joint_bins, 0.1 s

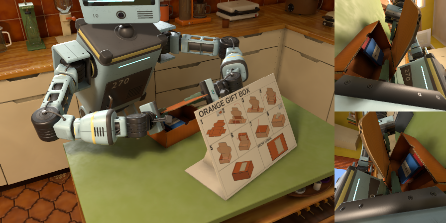R joints 103 47 -78 97 151 -65 -20, 454 -75 121, -38 89 -27, 54 -3 -84, 8. L joints 116 41 -96 92 -17 65 -30, 459 54 121, -44 -85 -28, -54 0 84, 8. Torso joints 385. Base. Camera 1282 -754 762, -66 55 -51, 65 76 -2

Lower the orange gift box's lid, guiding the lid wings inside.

128 128 128 128 128 128 128 13 128 128 128 128 128 128 128 54 128 128 128 128
